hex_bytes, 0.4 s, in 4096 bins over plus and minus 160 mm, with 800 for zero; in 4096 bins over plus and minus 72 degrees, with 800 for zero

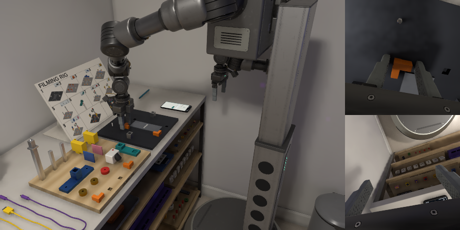R 234 606 1334, 0 100 0, -51 0 -86, 110. L -239 674 1151, 0 100 0, 42 0 91, 44. Base. Camera 703, -1 48 88, 100 2 0

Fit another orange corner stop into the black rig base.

8008008008008008000007FA7FD7428057F280099C800800800
